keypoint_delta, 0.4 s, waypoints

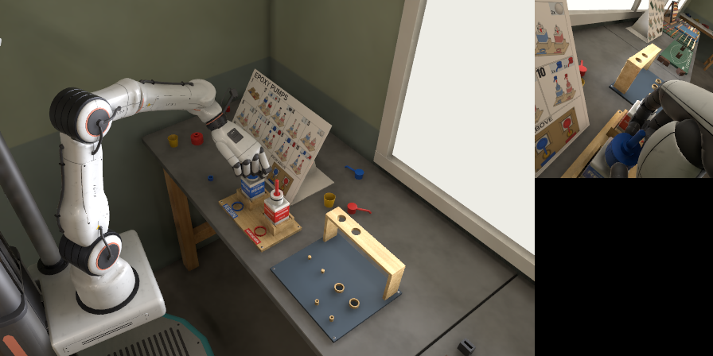R -55 988 1088, 13 99 8, 73 -4 -68, 23, tips 24 35 154, 24 96 156, 9 64 89, -14 60 80, -31 59 72. Base. Camera 1942, -1 68 73, 100 1 0

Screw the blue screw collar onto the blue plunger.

R499502514530500471469501475t500510497i501490497m500499501r500500500l501500500 B500500500
